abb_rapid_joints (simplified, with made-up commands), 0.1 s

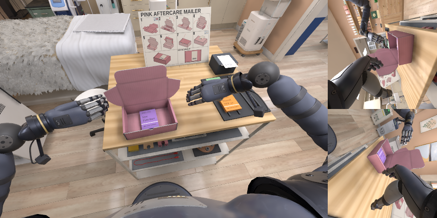R joints 21 62 -17 126 87 -68 -62, 446 -220 987, 47 3 -88, -7 100 0, 96, tips 15 -9 124, 20 101 126, 4 103 125, -13 104 122, -28 101 104. L joints -10 42 13 135 88 -54 -98, 444 202 1029, 86 -24 -45, 20 97 -15, 78, tips 15 0 124, 21 -93 125, 4 -93 125, -13 -94 121, -28 -94 107. Torso joints 710. Base. Head -8 54. Camera 122 -10 1412, 58 -8 -81, -14 -99 0
T_ROB_R: MoveAbsJ [21.3,61.6,-17.4,126.0,86.7,-67.6,-61.6], v10, fine, tool0;
T_ROB_R: g_MoveTo 96.0;
T_ROB_R: Set_thumb [15.2,-9.5,123.6];
T_ROB_R: Set_index [20.5,101.5,125.6];
T_ROB_R: Set_middle [4.2,103.3,125.1];
T_ROB_R: Set_ring [-12.6,104.4,122.0];
T_ROB_R: Set_little [-27.6,100.8,104.2];
T_ROB_L: MoveAbsJ [-9.8,42.0,12.8,134.9,87.8,-53.8,-98.1], v10, fine, tool0;
T_ROB_L: g_MoveTo 77.9;
T_ROB_L: Set_thumb [14.7,-0.3,124.3];
T_ROB_L: Set_index [21.4,-93.0,124.9];
T_ROB_L: Set_middle [4.3,-93.4,125.5];
T_ROB_L: Set_ring [-12.7,-94.2,121.2];
T_ROB_L: Set_little [-27.7,-94.4,107.1];
Set_torso [709.9];
Set_base [0.0,0.0,0.0];
Set_head [-8.1,54.1];

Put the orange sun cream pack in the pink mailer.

T_ROB_R: MoveAbsJ [19.8,66.1,-13.6,115.4,97.9,-72.2,-72.2], v500, fine, tool0;
T_ROB_R: Set_thumb [15.4,-10.3,123.3];
T_ROB_R: Set_index [20.5,103.6,125.5];
T_ROB_R: Set_middle [4.3,103.5,125.1];
T_ROB_R: Set_little [-27.9,103.0,102.7];
T_ROB_L: MoveAbsJ [-9.7,42.0,12.8,134.9,87.7,-53.8,-98.0], v10, fine, tool0;
T_ROB_L: Set_thumb [14.8,-0.4,124.4];
T_ROB_L: Set_middle [4.3,-93.2,125.5];
T_ROB_L: Set_ring [-12.6,-93.7,121.6];
T_ROB_L: Set_little [-28.4,-94.1,107.5];
